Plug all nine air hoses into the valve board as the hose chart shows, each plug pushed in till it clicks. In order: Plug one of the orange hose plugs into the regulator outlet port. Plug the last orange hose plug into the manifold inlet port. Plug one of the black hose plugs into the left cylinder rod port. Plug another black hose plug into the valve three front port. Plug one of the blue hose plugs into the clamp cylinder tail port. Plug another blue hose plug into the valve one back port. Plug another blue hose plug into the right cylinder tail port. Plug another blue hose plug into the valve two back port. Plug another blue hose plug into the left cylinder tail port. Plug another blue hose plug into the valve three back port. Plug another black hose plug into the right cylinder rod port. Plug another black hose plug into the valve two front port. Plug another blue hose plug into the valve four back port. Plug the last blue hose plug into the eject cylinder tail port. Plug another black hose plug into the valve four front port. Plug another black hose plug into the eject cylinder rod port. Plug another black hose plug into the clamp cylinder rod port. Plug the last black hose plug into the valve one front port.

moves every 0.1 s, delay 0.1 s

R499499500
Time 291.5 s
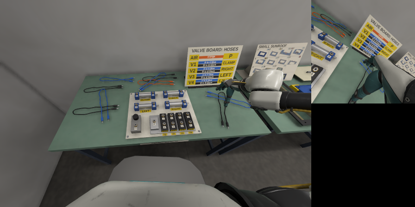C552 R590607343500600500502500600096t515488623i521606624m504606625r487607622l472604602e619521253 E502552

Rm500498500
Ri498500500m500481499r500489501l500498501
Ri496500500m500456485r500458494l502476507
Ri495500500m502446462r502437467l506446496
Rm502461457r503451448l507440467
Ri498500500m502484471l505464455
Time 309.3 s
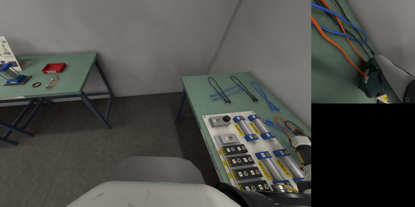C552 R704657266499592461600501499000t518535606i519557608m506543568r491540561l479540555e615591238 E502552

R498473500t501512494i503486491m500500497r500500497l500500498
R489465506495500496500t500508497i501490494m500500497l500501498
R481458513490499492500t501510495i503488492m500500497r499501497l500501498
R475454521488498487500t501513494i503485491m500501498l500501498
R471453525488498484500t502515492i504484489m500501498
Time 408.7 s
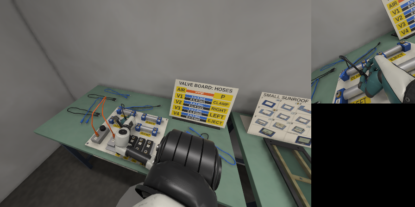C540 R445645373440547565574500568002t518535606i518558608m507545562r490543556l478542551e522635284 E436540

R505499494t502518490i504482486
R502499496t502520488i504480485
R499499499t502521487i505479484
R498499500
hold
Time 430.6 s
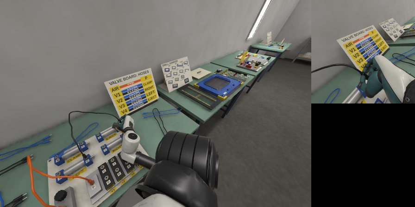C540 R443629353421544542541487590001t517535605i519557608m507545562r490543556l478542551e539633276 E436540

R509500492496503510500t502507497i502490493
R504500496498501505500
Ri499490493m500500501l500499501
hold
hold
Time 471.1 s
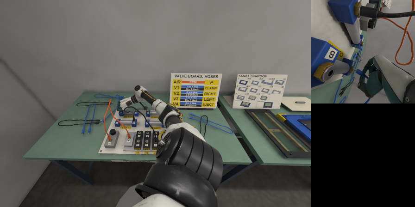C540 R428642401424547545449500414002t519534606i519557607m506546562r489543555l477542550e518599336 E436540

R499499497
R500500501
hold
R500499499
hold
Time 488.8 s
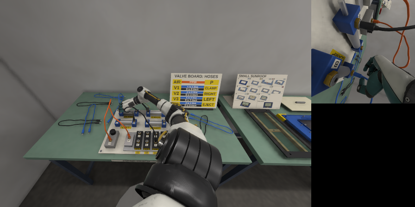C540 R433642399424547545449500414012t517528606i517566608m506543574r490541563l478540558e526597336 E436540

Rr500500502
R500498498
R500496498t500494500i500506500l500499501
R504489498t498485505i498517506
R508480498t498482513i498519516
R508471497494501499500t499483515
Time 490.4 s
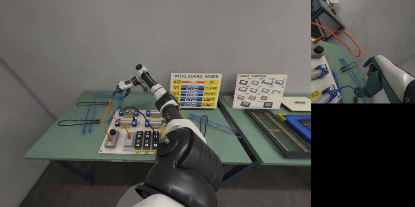C540 R435612399447585496427452452048t515504623i515589624m506544574r490541566l478539559e514584343 E436540

R494479499476511482500
R493480497478512480500
R492482496481513478500
R492484495484514476500
R491485494487514474500
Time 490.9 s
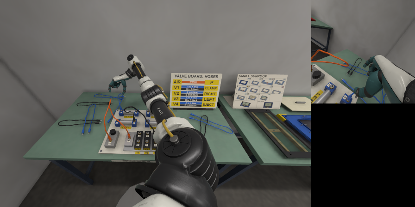C540 R432603398475591468405470489048t515504623i515590624m506544574r490541566l478539559e497575344 E436540

R491487493491515473500
R491488491495516473500
R492490491498516473500
R492491491500517473500
R493493490504518473500
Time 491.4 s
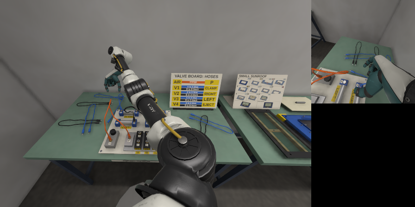C540 R428598395509590457404519519048t515504623i515590624m506544574r490541566l478539559e480565341 E436540

R493494490506518474500
R494495490509519475500
R494496490511520477500
R495499489513520478500
R497499489515520480500
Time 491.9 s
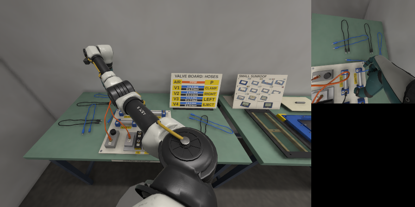C540 R426595391534586461434551555048t515504623i515590624m506544574r490541566l478539559e466563332 E436540

R497499489517521482500
R498500489519522485500
R499501489520521488500
R501502489521521490500
R503502488523521493500
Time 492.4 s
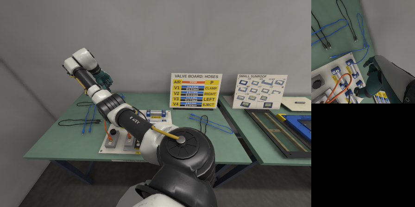C540 R425596387544586474477539589048t515504623i515590624m506544574r490541566l478539559e457572323 E436540

R504503487525520496500
R506503486525519500500
R508504485525519504500
R510504485525518508500
R511505486524517511500
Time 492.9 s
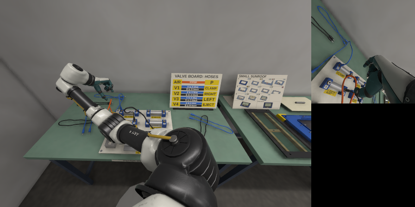C540 R427598381538592499514495599048t515504623i515590624m506544574r490541566l478539559e457591313 E436540

R512506485523516514500
R512506485522515516500
R512506486520513519500
R512506486518511520500
R512505488515509518500
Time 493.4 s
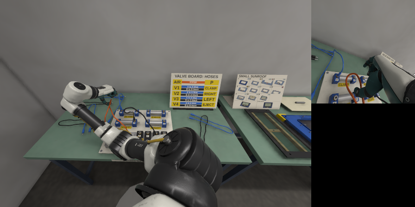C540 R432602376513594530547467582048t515504623i515590624m506544574r490541566l478539559e466609303 E436540

R510503490512507515500
R508502491509505512500
R505501493506503509500
R503500495503502505500
hold
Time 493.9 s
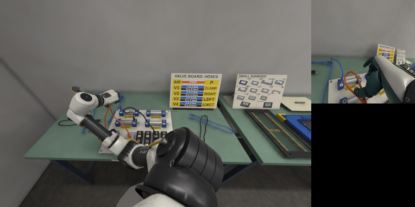C540 R435604372495588547562467571048t515504623i515590624m506544574r490541566l478539559e474619297 E436540

hold
hold
B501501499
B504504496
B509510491
B513515486
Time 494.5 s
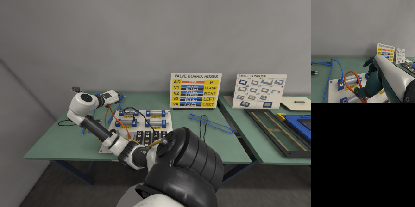C540 R435604372494588547563467570048t515504623i515590624m506544574r490541566l478539559e473620296 E436540

B518519481
B523524476
B527529472
B530533468
B534536464
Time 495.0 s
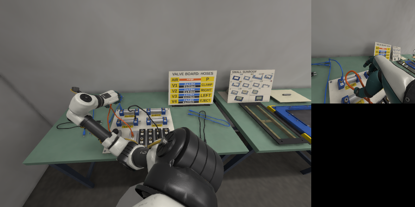C540 R435604372494588547563467570048t515504623i515590624m506544574r490541566l478539559e473619296 E436540

B537539461
B540542458
B544545455
B545547454
B547549451
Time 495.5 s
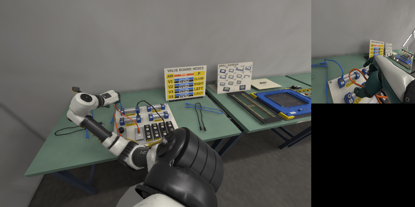C540 R435604372494588547563467570048t515504623i515590624m506544574r490541566l478539559e474620297 E436540

B549550449
B550551449
B550552448
B551552448
B549550450
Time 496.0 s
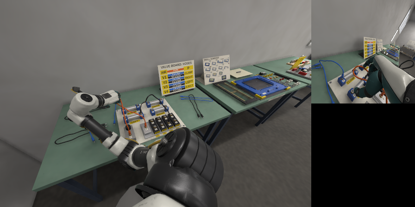C540 R435604372494588547563467570048t515504623i515590624m506544574r490541566l478539559e474620297 E436540

B549550450
B547548451
B545546453
B542544457
R501498499 B539541460
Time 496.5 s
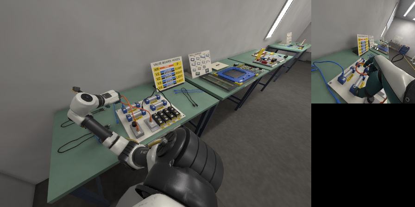C540 R436604373495588547563467570048t515504623i515590624m506544574r490541566l478539559e475620297 E436540

B536538462
B532534466
B529531469
B525526474
B521522478
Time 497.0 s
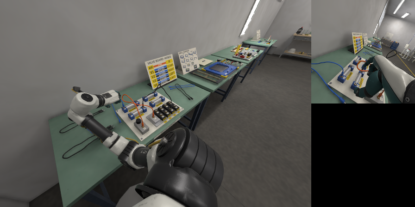C540 R436604373495588547563467570048t515504623i515590624m506544574r490541566l478539559e475620298 E436540

B516517483
B511513488
B507508493
hold
hold
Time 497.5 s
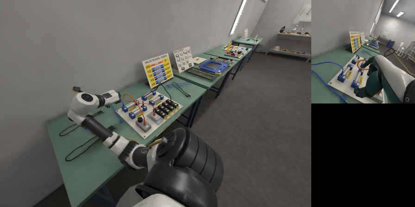C540 R436604372495588547563467570048t515504623i515590624m506544574r490541566l478539559e476620297 E436540

hold
hold
hold
hold
hold
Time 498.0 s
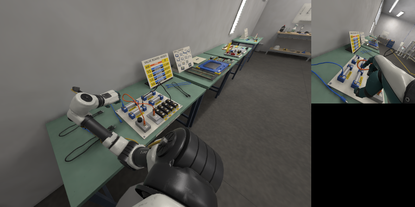C540 R435604372494588547563467570048t515504623i515590624m506544574r490541566l478539559e474619297 E436540

hold
hold
R502501502501500503500
R503507505502501505500
R503519504500500504500
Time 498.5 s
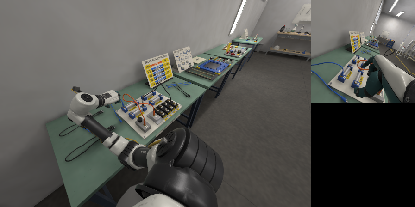C540 R436605373493588547563467570048t515504623i515590624m506544574r490541566l478539559e475620297 E436540

R502530502496500502500
R502541501493500500500
R502549501491500500500
R501553501488502500500
R501554501485505500500
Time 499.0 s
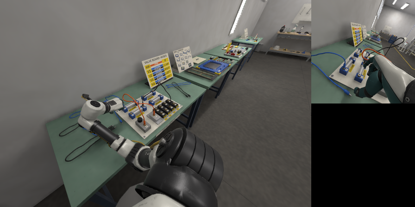C540 R436623375490591540565475572048t515504623i515590624m506544574r490541566l478539559e482624297 E436540

R501548501483509498500
R500541501481512497500
R500528500483512497500
R500518499486510498500
R501511498490508498500
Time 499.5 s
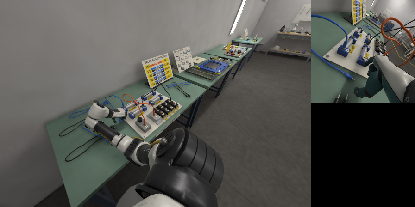C540 R437648375498599511576494565048t515504623i515590624m506544574r490541566l478539559e479620302 E436540

R501506498493506499500
hold
hold
hold
Rt500505495i500491488
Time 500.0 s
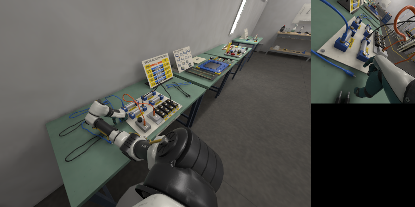C540 R437652374500600500581500558048t515504623i515590624m506544574r490541566l478539559e475616305 E436540

Rt501511487i501488483
Rt501511485i501490486
Rt501510489i501491495
Rt501510495i501490499
Rt500507498i500495500
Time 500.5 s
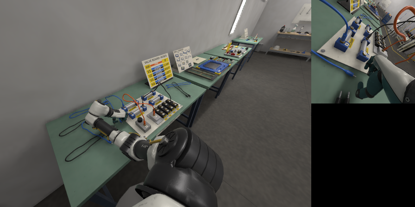C540 R437652374500600500581500558025t517518608i516573608m506544574r490541566l478539559e475616305 E436540

Rt500503499i501496500
Ri500498500
hold
Rt500503500
Rt500502500i500497499
Rt501509497i502490496m500500498r500500498l501500498
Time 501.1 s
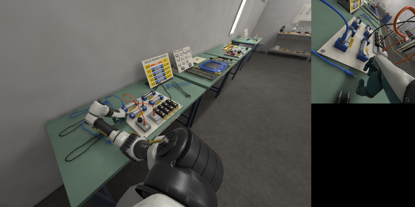C540 R437652374500600500581500558016t517524606i517567608m506544574r490541566l478539559e475616305 E436540

Rt501503499i501497499m500500499r500499500l501500500
Rt500500501i499504501m500500501r500500501
hold
hold
hold
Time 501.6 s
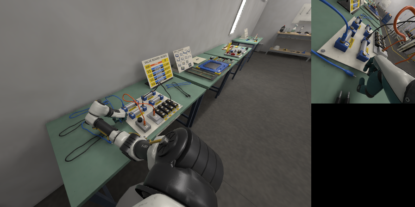C540 R437652374500600500581500558012t517528606i517566607m506543574r490540566l479539559e475616305 E436540

R495506506503499497500
R489513514506498495500
R486516516507498494500
R487515515508498494500
R492513508
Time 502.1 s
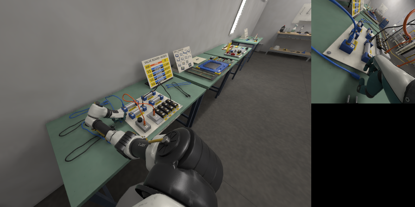C540 R433657379506600506580491559013t517527607i517567607m506544574r490540566l479539559e469611305 E436540

R498510502
R501507499
R501503499
R501500499
hold
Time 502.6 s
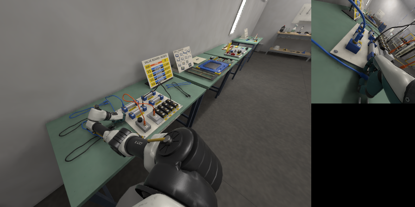C540 R431663382509599511579486560013t517527607i517567607m506544574r490540566l479539559e465607306 E436540

hold
R500501499t501505500i501495500
R500504498
R499504498
R500502498t500502500i500496501
Ri500496501
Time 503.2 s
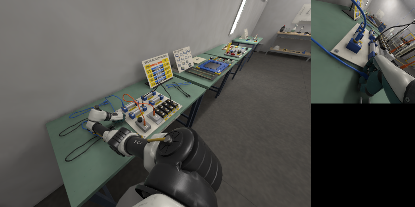C540 R431664382509599511579486560006t518532607i518562607m506544574r490540566l479539559e464606306 E436540

Rt500502500i500496501
Rt500503500i501496501
Rt500499499i500499500
Rt501507495i502493495m500500498r500500498l500500499
Rt502516490i503486490m500500497r500500497l500500497
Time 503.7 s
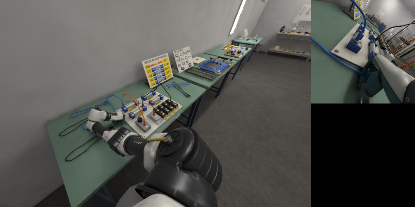C540 R431664382509599512579486560003t518533607i519558608m506544574r490540566l479539559e464606306 E436540

Rt503521487i504481487m500500497r500500497
Rt501513493i502488493m500500499r500500499l501500499
Rt500502499i501498499m500500502r500500502l500500502
Rt499497500i500502500l500500502
Rt499495501i500504500
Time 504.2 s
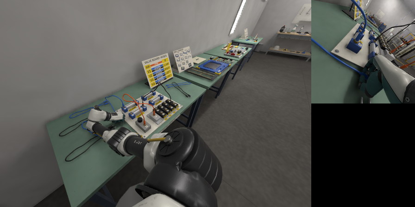C540 R431664382509599512579486560001t519534606i519558607m506544572r490540564l479539557e464606306 E436540

Rt499493500i499508500
Ri499509501l500500501
Rt500498500i498509502r500500501
Ri498507503m500500501
Ri498506503
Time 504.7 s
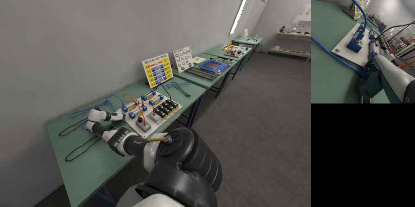C540 R431664382509599511579486560012t517527606i518565606m506544573r490540566l478539559e464606306 E436540

hold
R503496499
R503485499i499505503
R502479499
R501484498500500500500i500499500
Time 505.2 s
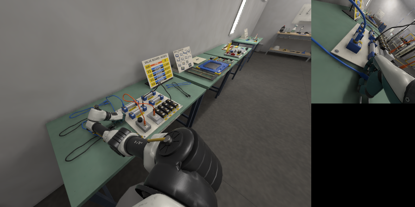C540 R431662382509599511579486560015t518527606i517570609m506544574r490540566l478539560e465607306 E436540

Ri501496499
hold
hold
Ri500499499
hold
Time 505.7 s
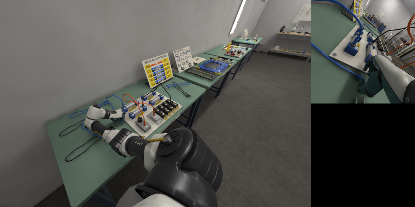C540 R431659382509599511579486560013t518527606i517567608m506544574r490540566l478539560e465608306 E436540

R500501499497499504500
R499504500494498509500
R500506500495498508500
R501508498
R500507498500500501500
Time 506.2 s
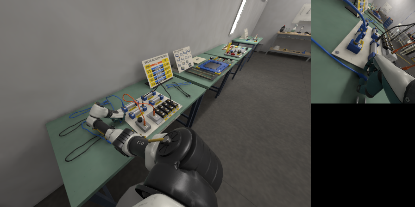C540 R430661382500600505578497562013t518527606i517567608m506544574r490540566l478539560e468609307 E436540

R500504498
R500500499
hold
hold
R501503498t500504500i500496501
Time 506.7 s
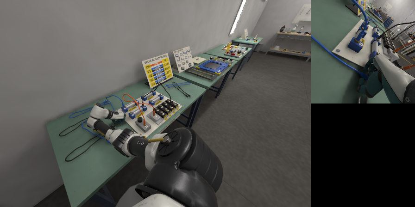C540 R430663382500600505578497562013t518527606i517566607m506544574r490540566l478539560e468609307 E436540

R502506497
R501507497t500504500i500496501
R501506497i500497501
Rt500502500i500497501
Rt500502500i500497501
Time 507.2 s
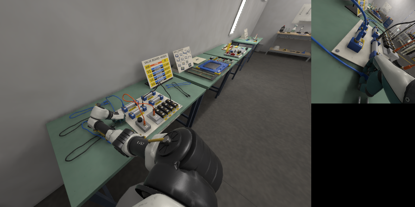C540 R430664382500600506578496562005t518532606i518561606m506544574r490540566l478539560e468609307 E436540

Rt500503500i500497502
Rt500503500
Rt500503500i500497501
Rt500503498i500497499m500500499
Rt501505496i501495497r500500499l500500499
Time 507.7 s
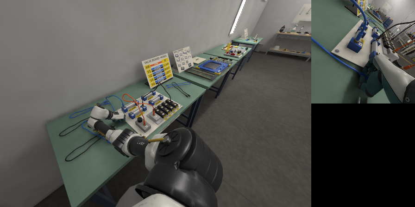C540 R430664383500600506579496562002t518535607i518559607m506544574r490540566l478539560e468609307 E436540

Rt500502499i500498499
Rt500499501i500501501m500500501r500500501l500500501
Rt500496502i500504501r500500501l500500501
Rt500494502i499506501
Rt500495499i499507501
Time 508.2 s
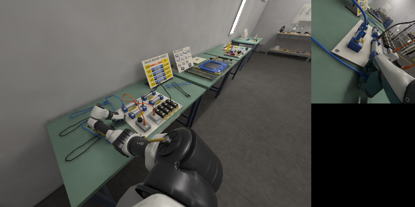C540 R430664382500600506578496562005t518532608i518561606m507544574r490540566l478539560e468609307 E436540

Ri499508502l501500500
Rt500498499i499508503
hold
Ri498507504
R503502499i498508504
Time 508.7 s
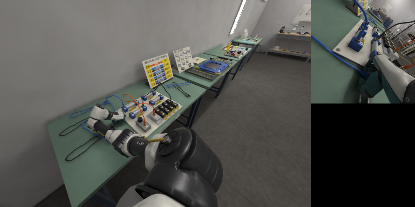C540 R430664382500600506578496562011t518528607i518564605m507544575r490540566l479539560e468609307 E436540

R503492499
R503483499i498508504
R502484499i499503502
R501491498i501497499
Ri501495498
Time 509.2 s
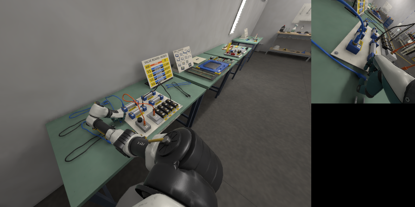C540 R431660381500600505578497562016t518527607i516572610m507544575r490540566l479539560e469610306 E436540

Ri501495498
hold
hold
R500500500500501496500t499500499i500498499
R500503500500502493500t500507497i501492497m500500497r500500498l500500498
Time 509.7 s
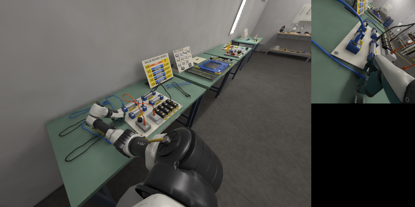C540 R431660381500600505578497562013t518527607i517566608m507544575r490540566l479539560e469610306 E436540

R499504500499503492500t500502499i501497499m500500499r500500499l500500499
R499504500499503491500t500499501i500502501m500500501r500500501
R500503499500502493500r500500501l500500501
R502504498500501496500
R503503498
